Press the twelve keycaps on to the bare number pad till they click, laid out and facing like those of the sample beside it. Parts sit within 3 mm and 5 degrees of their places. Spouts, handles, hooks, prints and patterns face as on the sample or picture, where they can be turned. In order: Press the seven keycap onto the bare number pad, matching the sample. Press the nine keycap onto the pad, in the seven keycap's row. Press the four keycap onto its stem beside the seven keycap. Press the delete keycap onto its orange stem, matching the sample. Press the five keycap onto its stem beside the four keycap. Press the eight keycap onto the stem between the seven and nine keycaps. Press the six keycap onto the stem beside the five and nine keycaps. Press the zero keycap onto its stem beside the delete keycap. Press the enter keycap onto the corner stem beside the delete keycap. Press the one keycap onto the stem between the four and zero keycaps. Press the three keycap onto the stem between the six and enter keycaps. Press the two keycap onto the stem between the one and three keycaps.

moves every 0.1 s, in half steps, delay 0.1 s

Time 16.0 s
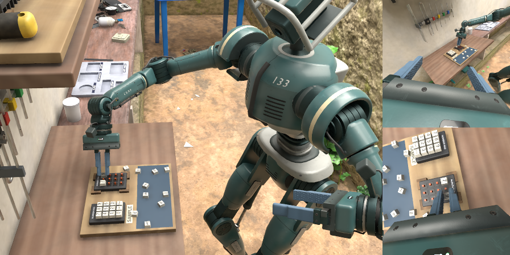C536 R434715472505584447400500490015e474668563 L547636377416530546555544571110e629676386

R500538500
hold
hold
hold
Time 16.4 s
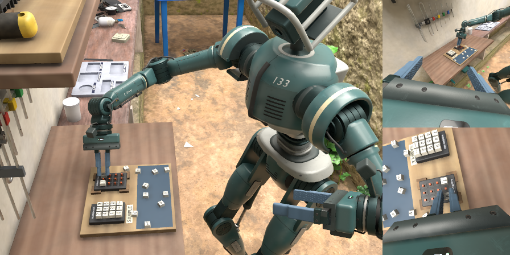C536 R434715472505584446400500490015e474668563 L548636377416530546555544571110e629676386

R499516502
R499500502506500499510
R500496500503500499505
hold
R502496501
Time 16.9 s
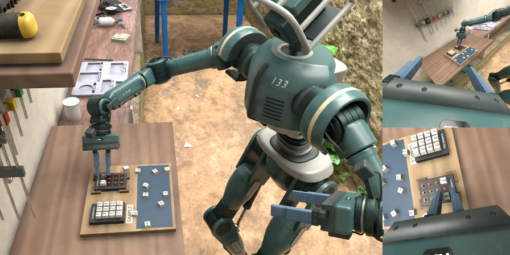C536 R434715472506585448401501490020e473668563 L547636376416530546555544571110e629676385

R500496500500500500506
R503482499
R511468495503502499500
R533474483506502502500
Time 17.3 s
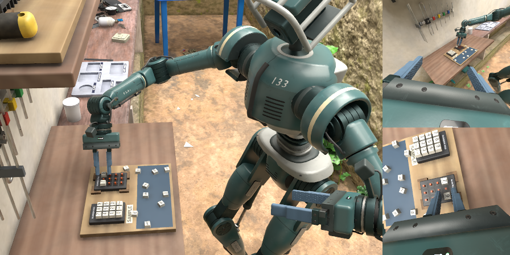C536 R435712472506585448400501490026e473666564 L547636376416530546555544571110e629676385

R560492471511502502500
R583502459514504500500
R596504453517506499500
R603508451517506499500
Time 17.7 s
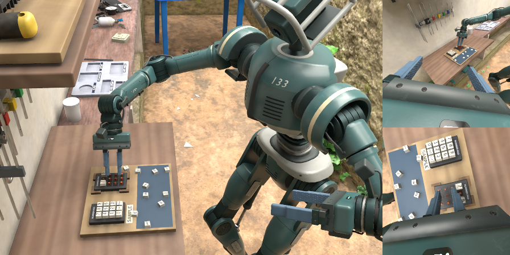C536 R449710465504589455400501493026e472666559 L547636376416530546555544571110e629676385

R600510451516504501500
R576512462512504501500
R551510474507504500500
R525506488506502499500
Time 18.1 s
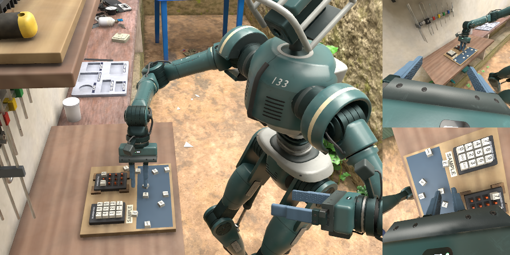C536 R467712456501594465400500497026e472668550 L547636376416530546555544571110e629676385

R508502496
hold
hold
R499516502
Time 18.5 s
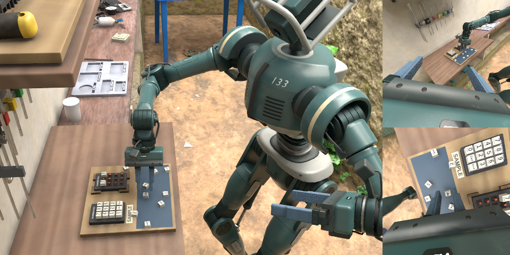C536 R469713455502594466400501497026e472668549 L547636376416530546555544571110e629676385

R499530502
R499532502
R500524500
R500514500
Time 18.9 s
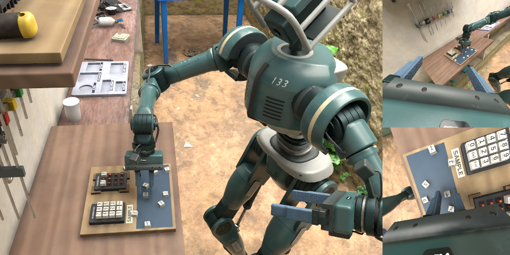C536 R469718455502594466400501497026e473670549 L547636376416530546555544571110e629676385

R500506500500500500483
hold
hold
hold
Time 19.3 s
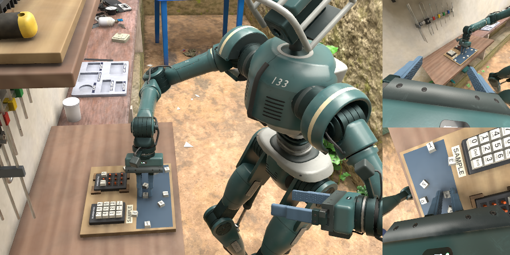C536 R469719455502594466400501497016e473670549 L547636376416530546555544571110e629676385

R500496500
R497476501500494500500
R492458502500484500500
R478458507500462500504
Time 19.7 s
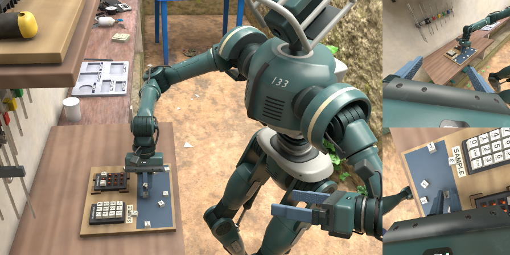C536 R469717455502594466400501495015e472669549 L547636376416530546555544571110e629676385

R466472511500440500500
R456484516500422500500
R450494517499412502500
R446500519499406502500
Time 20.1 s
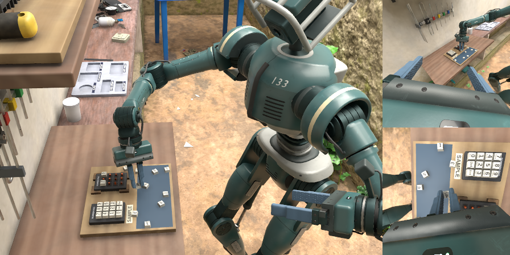C536 R461711458518594471414501449015e470663546 L547636376416530546555544571110e629676385

R443500520500402500500
R442500522500402500500
R441502523499404502500
R447504522499416502500
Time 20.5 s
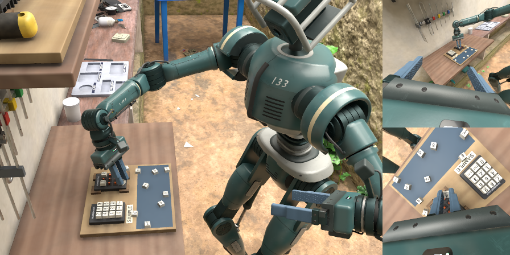C536 R451711462533594487460501408015e470659535 L547636376416530546555544571110e629676385

R460504517500436500500
R474504509502460501500
hold
R496500502499496502500
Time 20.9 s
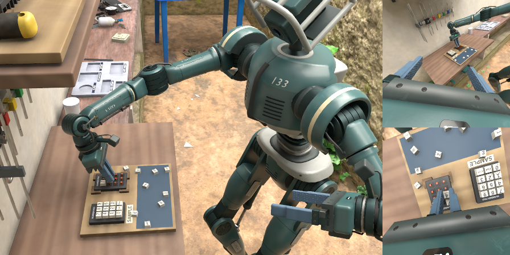C536 R442711466536593504508501400015e473653519 L547636376416530546555544571110e629676385

hold
hold
R498506499502498501500
R498510499501496503500
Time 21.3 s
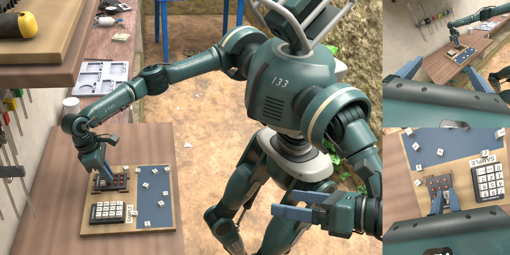C536 R442711466535594503509500400015e472653520 L547636376416530546555544571110e629676385

R498514499
R497520501
R500522500
R500524500
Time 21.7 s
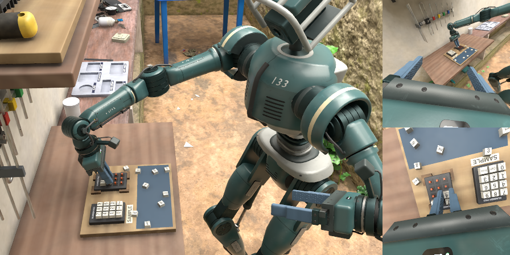C536 R441714466534594504511500401015e473654519 L547636376416530546555544571110e629676385

R500528500
R500536500
hold
hold
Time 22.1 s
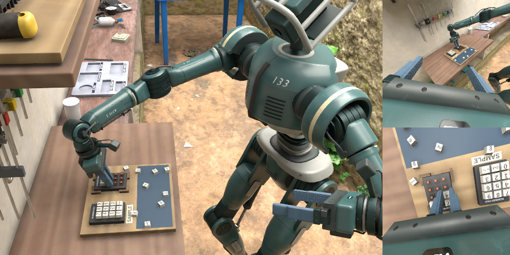C536 R441716466534594504511500401015e474655517 L547636376416530546555544571110e629676386

hold
R500510500
R500496500500500500510
R502492501500500500505
hold
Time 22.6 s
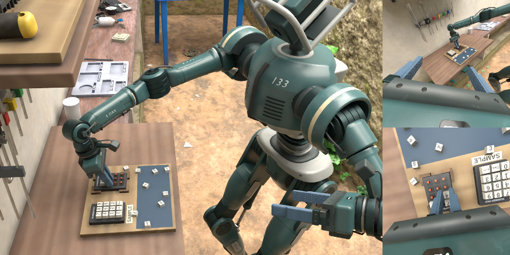C536 R441716466534594504511500401021e473655519 L547637376416530546555544571110e629676385

hold
R499496502500500500506
R502482501
R509470504
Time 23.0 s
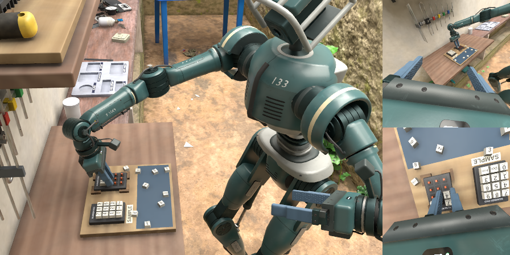C536 R441715466534594504511501401024e473655519 L547636376416530546555544571110e629676385

R524476511500498500500
R538492518500494500500
R553500525499492497500
R564502530499492497500
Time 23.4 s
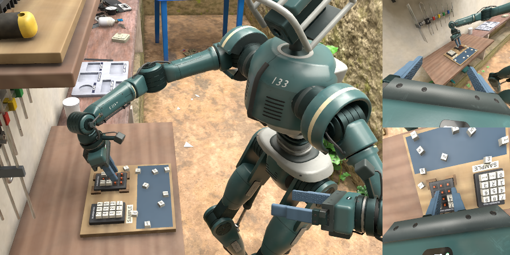C536 R446710468533594505513501401026e470655527 L547636376416530546555544571110e629676385

R567500533501490498500
R569500534501490498500
R568500531501490498500
R568502531501490498500
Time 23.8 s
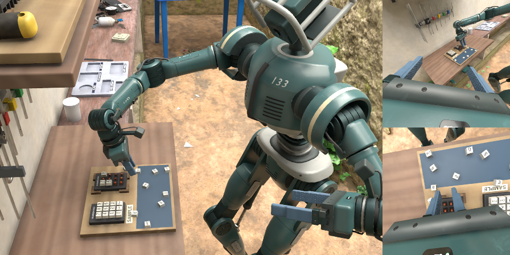C536 R460710475533594507520500402026e469658541 L547636376416530546555544571110e629676385

R568500531500490500500
R567502533498490499500
R565504532499490497500
R562508529501490498500
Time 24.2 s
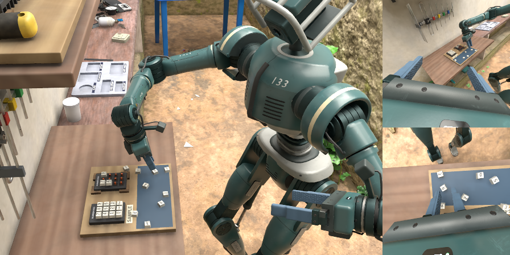C536 R476711482533594509528500404026e469661553 L547636376416530546555544571110e629676385

R549510523
R533510515501496498500
R517508507
R506502502
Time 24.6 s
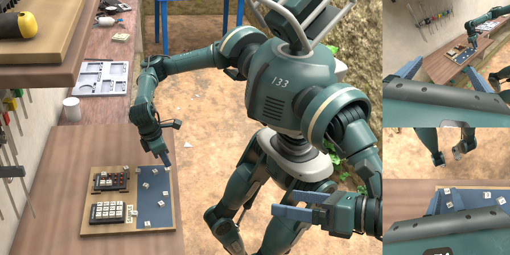C536 R485712487533594511532500405026e470662556 L547636376416530546555544571110e629676385

hold
hold
hold
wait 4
R497514501
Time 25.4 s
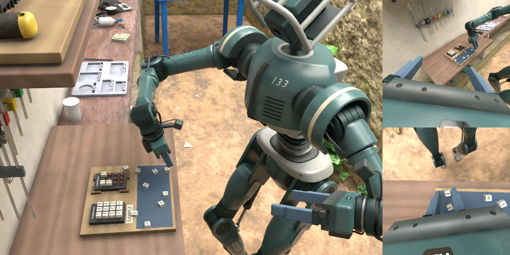C536 R486712487533594511532500405026e470663556 L547636376416530546555544571110e629676385

R497528501
R498530499
R498524499
R500516500
